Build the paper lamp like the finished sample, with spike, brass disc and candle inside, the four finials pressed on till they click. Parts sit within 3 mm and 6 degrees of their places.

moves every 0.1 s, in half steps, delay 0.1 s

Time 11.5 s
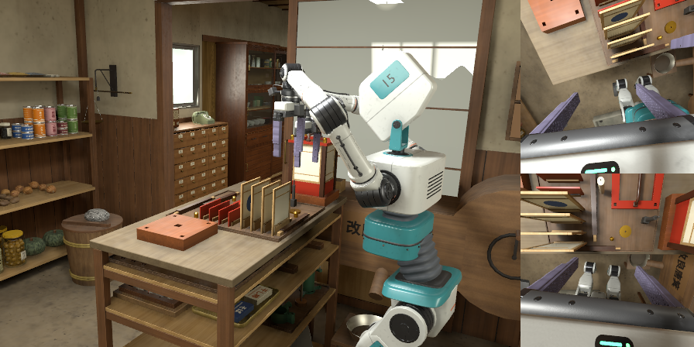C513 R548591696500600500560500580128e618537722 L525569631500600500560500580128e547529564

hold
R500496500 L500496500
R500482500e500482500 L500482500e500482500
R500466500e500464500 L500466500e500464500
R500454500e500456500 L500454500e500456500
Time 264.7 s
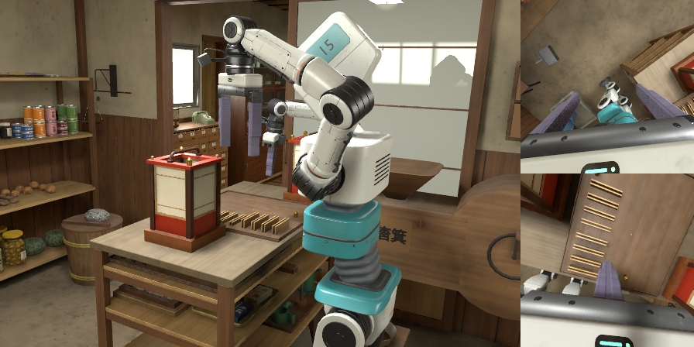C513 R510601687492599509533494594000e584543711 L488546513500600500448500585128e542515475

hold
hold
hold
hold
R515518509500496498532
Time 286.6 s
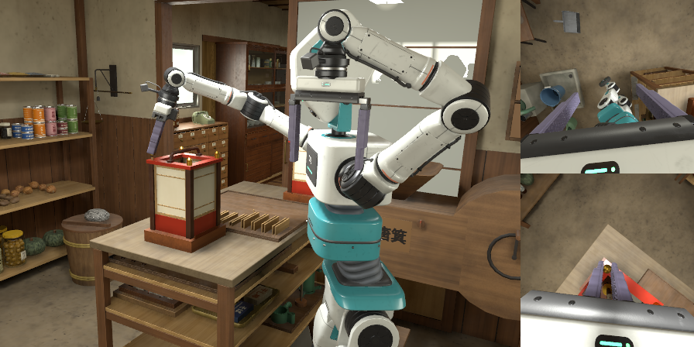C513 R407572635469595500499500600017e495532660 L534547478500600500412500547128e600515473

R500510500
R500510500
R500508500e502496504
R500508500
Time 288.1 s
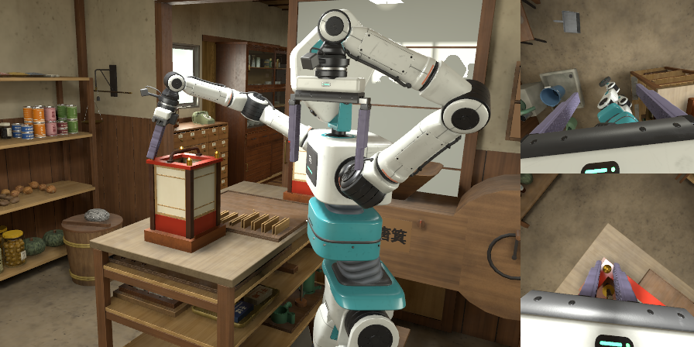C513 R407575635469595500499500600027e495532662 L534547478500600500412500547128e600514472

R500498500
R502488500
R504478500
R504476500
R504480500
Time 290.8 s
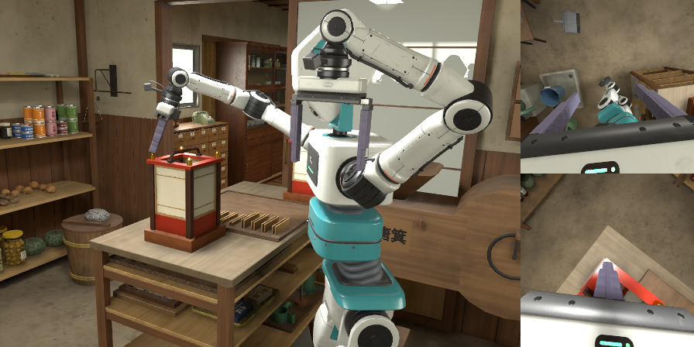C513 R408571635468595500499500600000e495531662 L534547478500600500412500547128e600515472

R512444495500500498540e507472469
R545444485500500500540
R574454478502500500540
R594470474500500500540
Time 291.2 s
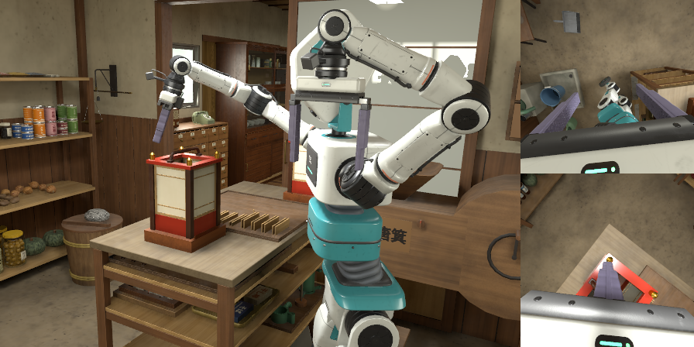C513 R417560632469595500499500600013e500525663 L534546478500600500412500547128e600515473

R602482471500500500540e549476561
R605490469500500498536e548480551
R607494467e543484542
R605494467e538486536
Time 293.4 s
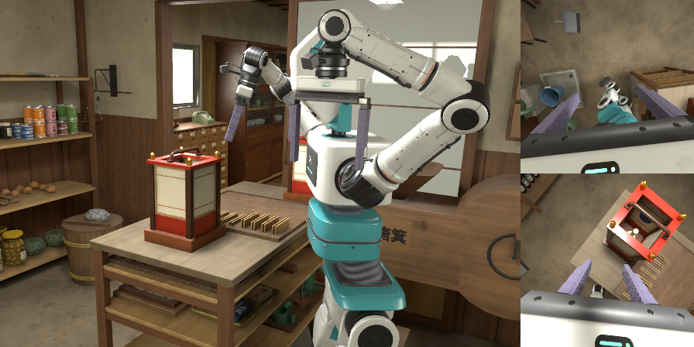C513 R475555615469595500499500600070e522515681 L534546478500600500412500547128e600515473

done
